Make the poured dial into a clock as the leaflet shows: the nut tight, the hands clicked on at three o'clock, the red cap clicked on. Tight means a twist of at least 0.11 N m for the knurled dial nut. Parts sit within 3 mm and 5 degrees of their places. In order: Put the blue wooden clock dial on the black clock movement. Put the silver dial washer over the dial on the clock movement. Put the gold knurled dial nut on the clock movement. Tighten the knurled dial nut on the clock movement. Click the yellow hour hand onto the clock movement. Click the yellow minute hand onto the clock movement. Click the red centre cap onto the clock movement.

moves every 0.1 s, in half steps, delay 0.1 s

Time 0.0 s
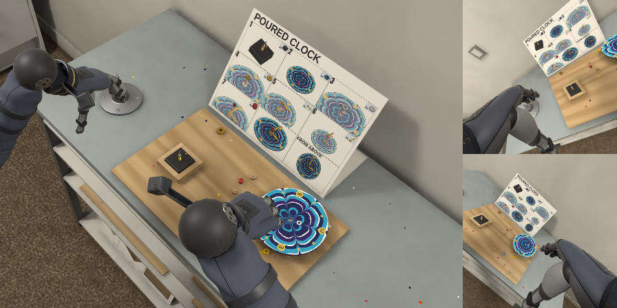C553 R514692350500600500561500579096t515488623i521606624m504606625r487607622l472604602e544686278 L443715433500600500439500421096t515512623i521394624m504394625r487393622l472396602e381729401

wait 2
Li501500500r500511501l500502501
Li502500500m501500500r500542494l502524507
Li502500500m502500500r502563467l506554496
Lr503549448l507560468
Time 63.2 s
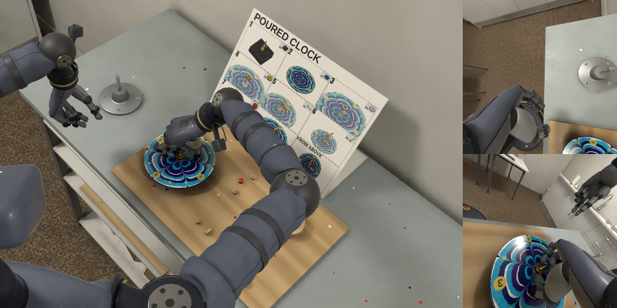C553 R484767443497600500401497488014t517527606i517568608m506544574r490540566l479539560e542702377 L430740450557582492581443489032t515477624i524430625m506430625r490459566l478461560e361695401

R498502498500388498500e376504571
R498500498499388496500
R498496498501396496500
R500498498499410496500
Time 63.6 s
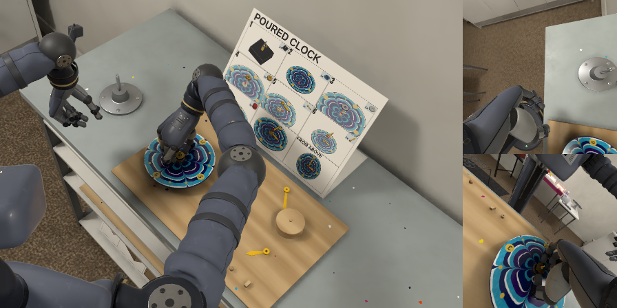C553 R483767442496600497441496419014t517527606i517568608m506544574r490540566l479539560e517704391 L430740450557582492581442489032t515477624i524430625m506430625r490459566l478461560e361695401

R502498500499436496500
R502498500501468496500
hold
hold
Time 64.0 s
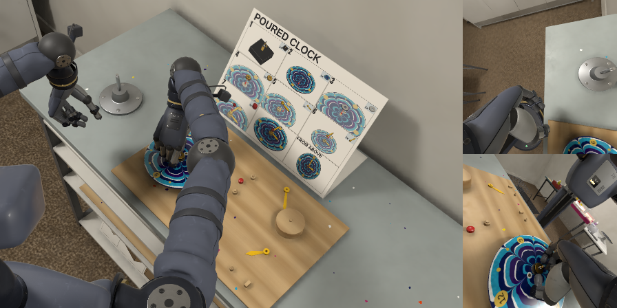C553 R483766442498600497475496403014t517527606i517568608m506544574r490540566l479539560e503704395 L430740450557582492581442489032t515477624i524430625m506430625r490459566l478461560e361695401

hold
R500500500t501505500i501495500
hold
Ri500495500
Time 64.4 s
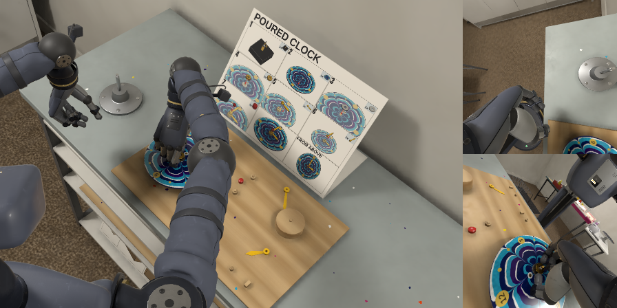C553 R483766442499600497475497403011t517529606i518565608m506544574r490540566l479539560e503704395 L430740450557582492581442489032t515477624i524430625m506430625r490459566l478461560e361695401

Rt500497500
Rt500499499i500498499
Rt500503499i501496498m500500497r500500498l500501498
Rt500505498i501494497r500500497l501500497
Rm500500497r500500497l501500497
R502500500500518500500t501505498i501493497m500500497r500500497l501500497
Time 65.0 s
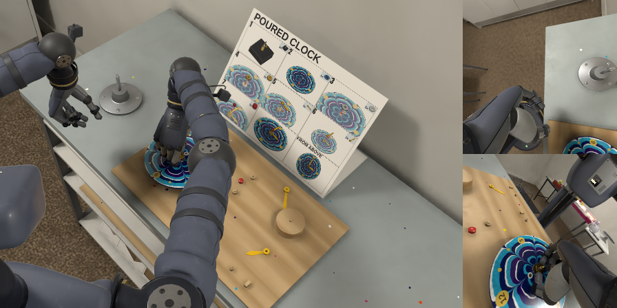C553 R483766442499600497475497403008t517530606i518563607m506544571r490540564l479539557e503704395 L430740450557582492581442489032t515477624i524430625m506430625r490459566l478461560e361695401

R502500502500548500500m500500497r500500497e541498492
R502502502500576500500m500500497r500500497l500500498
R502502502500598502500m500500497r500500497l500500498
R504500501500610502500m500500497l500500498e627498451
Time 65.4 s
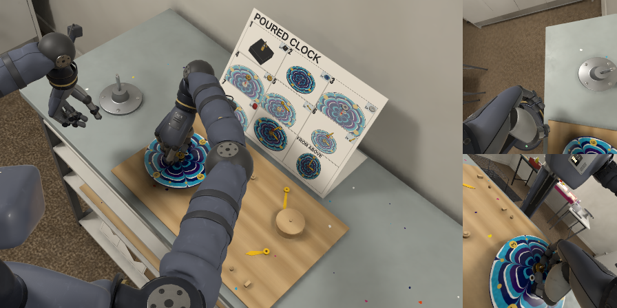C553 R483767443499600498439498421008t518531606i518563607m507544568r491540560l479539554e511704393 L430740450557582492581442489032t515477624i524430625m506430625r490459566l478461560e361695401

R504500499500612502500t500505498m500500497r499501498l500501498
R502500500500612502500
R502500500501612504500m500501498r500501498l500501499e603484424
R502500498501604504500
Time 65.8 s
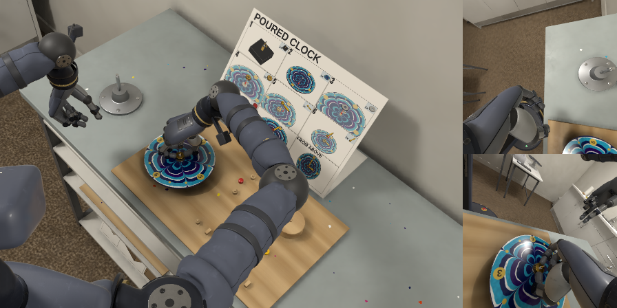C553 R484767443498600500400498491007t517531606i518563608m507544564r490541558l479540552e537703381 L430740450557582492581442489032t515477624i524430625m506430625r490459566l478461560e361695401

R502500498500590502500e558464448
R502500500500580502500r499502499l500501499e536452467
R500500500502570502500
R500500498502558502500
